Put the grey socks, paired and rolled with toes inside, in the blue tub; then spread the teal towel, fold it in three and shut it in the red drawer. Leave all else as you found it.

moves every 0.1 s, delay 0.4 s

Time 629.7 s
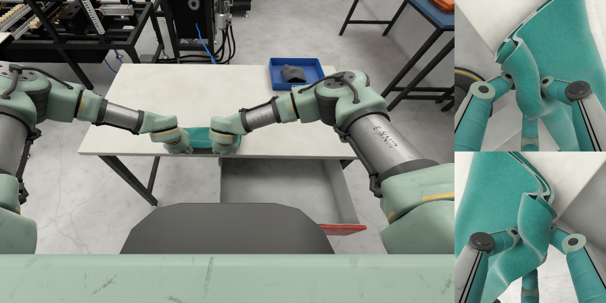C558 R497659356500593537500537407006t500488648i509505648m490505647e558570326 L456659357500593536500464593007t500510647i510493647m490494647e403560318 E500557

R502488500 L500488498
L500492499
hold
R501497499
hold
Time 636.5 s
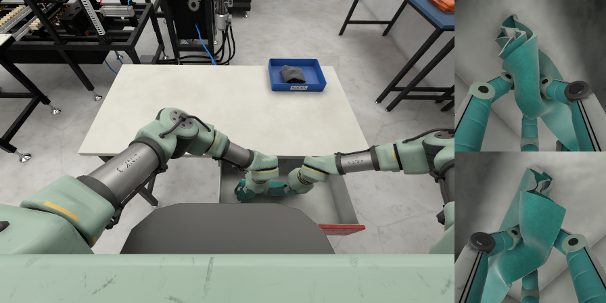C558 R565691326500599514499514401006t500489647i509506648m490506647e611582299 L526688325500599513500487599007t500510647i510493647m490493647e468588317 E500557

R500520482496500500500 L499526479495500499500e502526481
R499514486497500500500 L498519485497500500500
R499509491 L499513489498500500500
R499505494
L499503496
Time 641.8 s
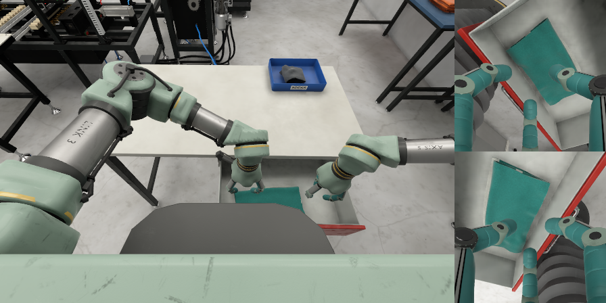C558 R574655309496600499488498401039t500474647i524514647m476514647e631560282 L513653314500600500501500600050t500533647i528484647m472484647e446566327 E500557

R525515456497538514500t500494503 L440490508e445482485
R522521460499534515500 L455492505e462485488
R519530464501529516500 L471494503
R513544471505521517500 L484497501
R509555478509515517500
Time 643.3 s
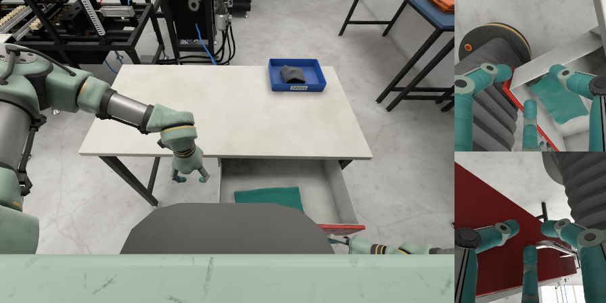C558 R591700275446579529420463453030t500477647i519512646m480512647e635584256 L470647321500600500501500600050t500533647i528484647m472484647e408555321 E500557

hold
R500498499500500500500
hold
R499499499
R499499499
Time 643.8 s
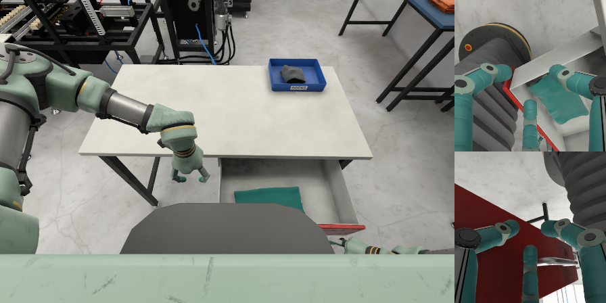C558 R591705275447579530420463453030t500477647i519512646m480512647e633589257 L470647321500600500501500600050t500533647i528484647m472484647e408555322 E500557

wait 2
R499498502
R499498506
R499499514
R499499521
R499499529501501500500
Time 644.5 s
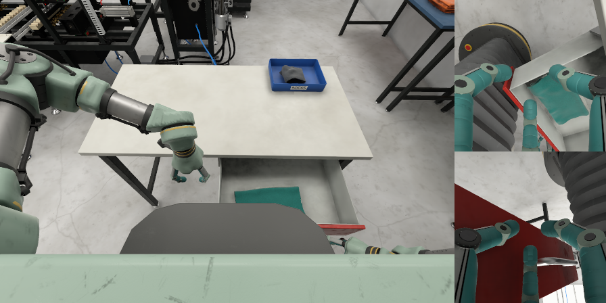C558 R591705275446579530420463453030t500477647i519512646m480512647e633589257 L470647321500600500501500600050t500533647i528484647m472484647e408555322 E500557

R499499534502501500500
R499498543504502500500
R499498553505503500500m498498500
R499498558506504500500m497498500
R499498561507505500500m496497501
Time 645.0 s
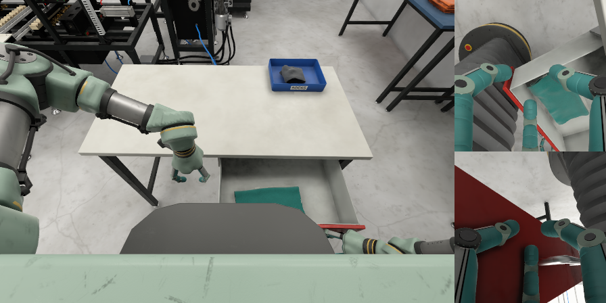C558 R591706281447579530420463453029t500477647i519512646m482513646e632589260 L470647321500600500501500600050t500533647i528484647m472484647e408555322 E500557

R499498562508505500500m495497501
R499497562508505500500t500499500m495496501
R499497560508505500500m495496501
R499497559507505500500
R499497555t500498500m494497500
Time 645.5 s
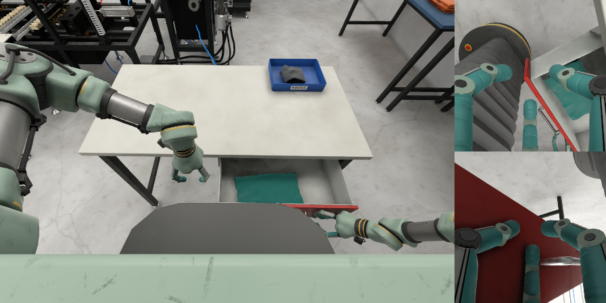C558 R592706299448577536418466454028t500478647i519512646m483513646e629591267 L470647322499600500501500600050t500533647i528484647m472484647e408555322 E500557

R499497550504503500500
R499496545
R499497540t500498501m494498501
R499497536
R499497532
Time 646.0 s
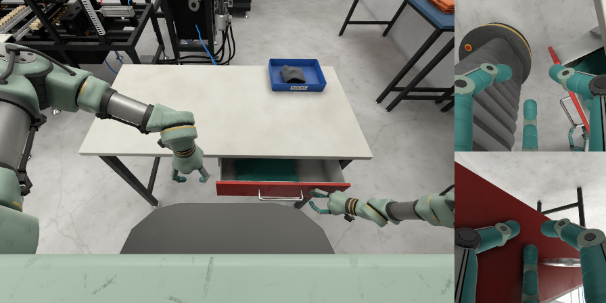C558 R592706324450573547415470456028t500478646i519512646m481511646e623595275 L470647321499600500501500600050t500533647i528484647m472484647e408555322 E500557

R499497528m495499501
R499497525m495500501
R499497521m495500502
R499497519t500499501
R499497516m495501502
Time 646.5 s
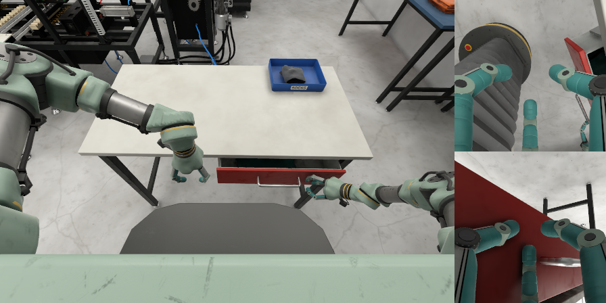C558 R592706338451572548415471457029t500477646i519512646m480510646e616597283 L470647321499600500501500600050t500533647i528484647m472484647e408555322 E500557

R499497514
R498497512
R498497510
R498497508
R498497507m496501501
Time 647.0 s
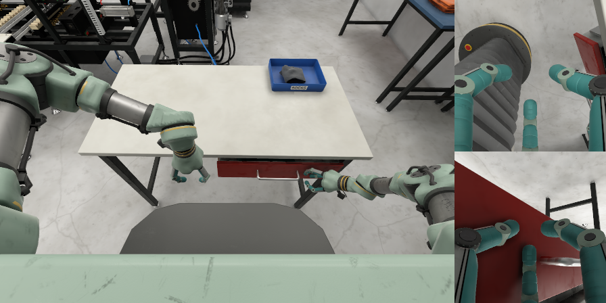C558 R592706345451572548415471457030t500477647i519512646m480510647e611599288 L470647321499600500501500600050t500533647i528484647m472484647e408555321 E500557

Rt500499500
hold
hold
Rm496501500
hold
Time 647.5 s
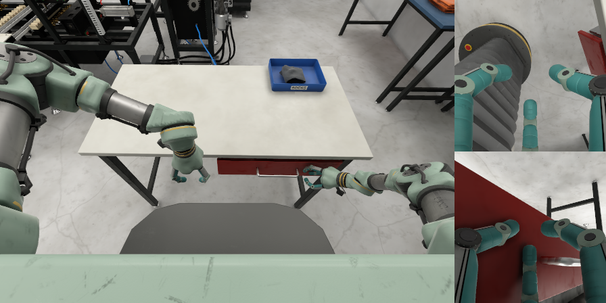C558 R592706349451572548415471457030t500477647i519512646m480511647e608600289 L470647321499600500501500600050t500533647i528484647m472484647e408555321 E500557

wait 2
R498498502
Rm497501501
R498498503
R498498503m498500501
R498498503
R498497504t500499500
R498497505
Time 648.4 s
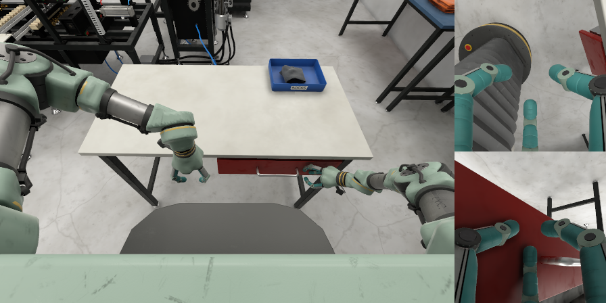C558 R592706350451572549414471457031t500477647i519512646m479512646e608601290 L470647321500600500501500600050t500533647i528484647m472484647e408555321 E500557

R498497506
R498497506m498497501
R498497507
Rm498496500
R498498499500500500500t500496502m497495500
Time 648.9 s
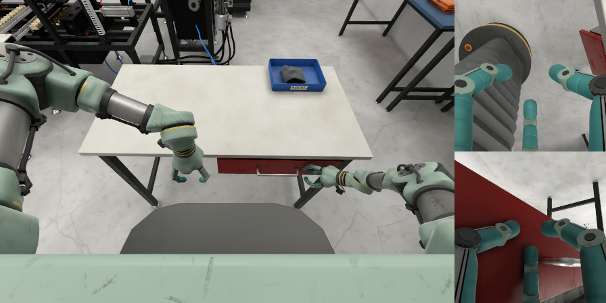C558 R592706350451572548415471457030t500478646i519512646m480514647e607601290 L470647321499600500501500600050t500533647i528484647m472484647e408555322 E500557

R498497499
Rt500495502m496495500
Rt500495502m496496500
hold
hold
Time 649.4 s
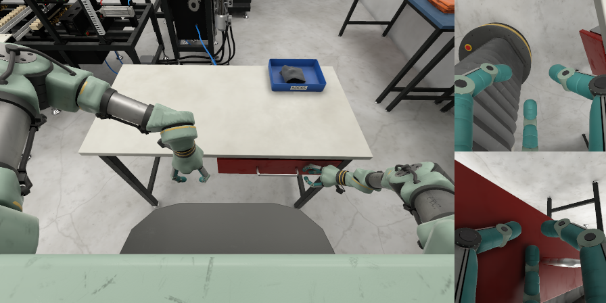C558 R593706351451573548415471457028t500479645i519512646m481514647e606602291 L471647321500600500501500600050t500533647i528484647m472484647e409555322 E500557

R498493495t500490502i505502500m492500500
R498489487t500483501i509505500m486504500
R499482474t500483501m485505500
R499477461t500488500m491506500
R498473452t500501499m500503500
R498471450501500500500t500506499m504502500
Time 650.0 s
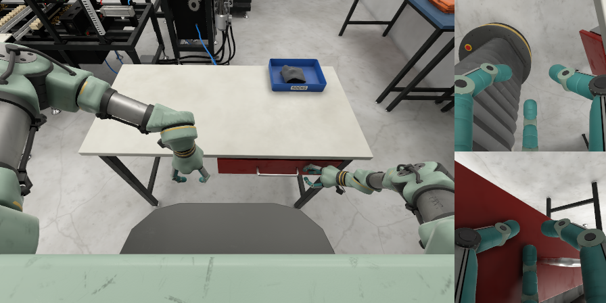C558 R592706350451573548415471457029t500477646i519512646m480510646e607601290 L471647321500600500501500600050t500533647i528484647m472484647e409555322 E500557

R497474458t500507499
R497480468m503500500
R497487481
hold
hold
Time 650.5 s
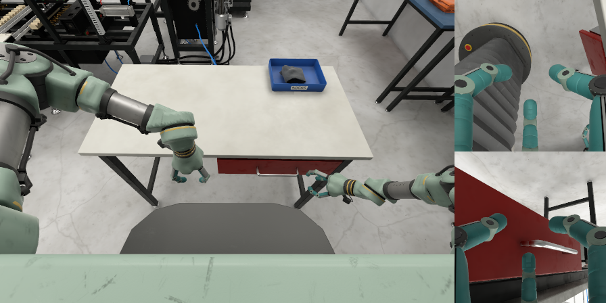C558 R592698336451573549414471457054t500463647i528516646m469516647e622589281 L470647321499600500501500600050t500533647i528484647m472484647e408555321 E500557

hold
hold
hold
hold
hold
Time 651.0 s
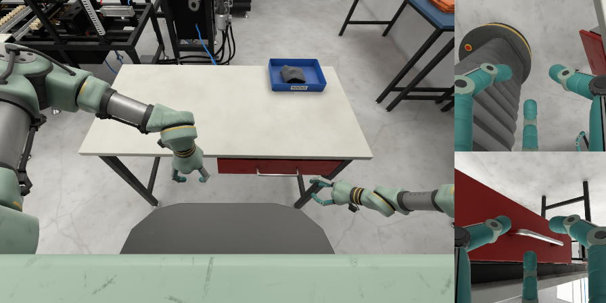C558 R592693328451572549414471457050t500467647i528517646m471516646e629584275 L470647321500600500501500600050t500533647i528484647m472484647e408555321 E500557

hold
hold
hold
hold
hold
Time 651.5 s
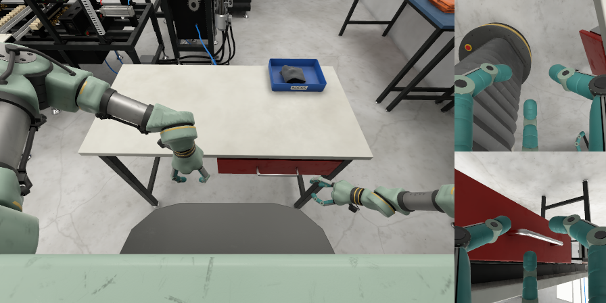C558 R592693328451572549414471457050t500467647i528517646m471516646e629584275 L470647321500600500501500600050t500533647i528484647m472484647e408555321 E500557

hold
hold
hold
hold
hold
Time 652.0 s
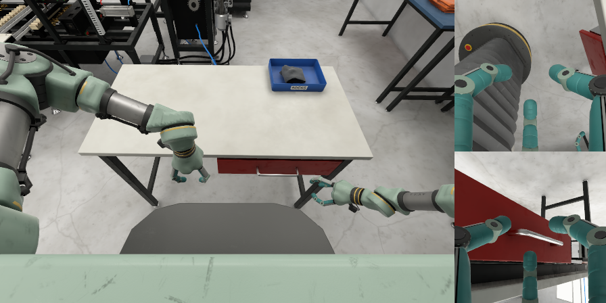C558 R592693328451572549414471457050t500467647i528517646m471516646e629584275 L470647321500600500501500600050t500533647i528484647m472484647e408555321 E500557

done
